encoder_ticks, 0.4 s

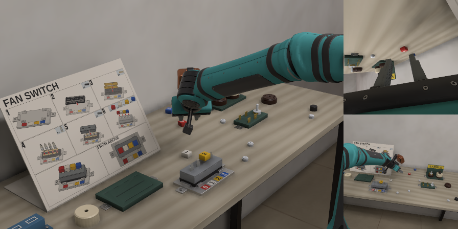R joints 18 -8 123 -50 33 71, 619 -283 88, 45 -59 -67, 80 60 1, 36. Camera -122 951 715, 50 -77 -39, -84 -54 -3
2257,1961,3448,1474,2420,2852,36

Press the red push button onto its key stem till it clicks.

2367,2027,3376,1891,2271,2252,36
